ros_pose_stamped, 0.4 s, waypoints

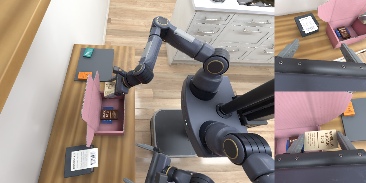R 603 -95 985, 73 -1 -68, -2 -100 0, 84. L 476 243 1070, 76 -31 -58, -38 -93 0, 110. Base. Camera 501 222 1614, -7 -43 -90, -100 1 7
right_pose: {position: {x: 0.6025, y: -0.0951, z: 0.9849}, orientation: {x: 0.916, y: -0.008, z: 0.401, w: 0.003}}
right_gripper: {position: 0.0838}
left_pose: {position: {x: 0.4757, y: 0.2426, z: 1.0700}, orientation: {x: 0.871, y: -0.171, z: 0.452, w: 0.087}}
left_gripper: {position: 0.1100}
base: {forward: 0.0000, left: 0.0000, turn_left: 0.000}

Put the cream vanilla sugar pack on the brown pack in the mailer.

right_pose: {position: {x: 0.6119, y: 0.0155, z: 0.9850}, orientation: {x: 0.930, y: 0.000, z: 0.368, w: 0.000}}
right_gripper: {position: 0.0762}
left_pose: {position: {x: 0.4754, y: 0.2436, z: 1.0692}, orientation: {x: 0.871, y: -0.171, z: 0.453, w: 0.088}}
base: {forward: -0.0001, left: -0.0002, turn_left: 0.000}
